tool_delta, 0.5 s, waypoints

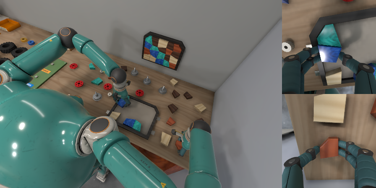R 259 708 185, 0 100 1, 37 -1 93, 41, tips 0 -30 145, 12 28 147, -12 29 147. L -66 696 426, 1 100 0, 81 -1 -59, 41, tips 0 30 145, 12 -30 146, -12 -25 146. Base. Camera 1610, 6 81 58, 100 -7 0

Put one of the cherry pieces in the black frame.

R502505470500500480485t500511498i500491498m500491498 L500501501500499499505t500503500i500497500m500497500 B499500500
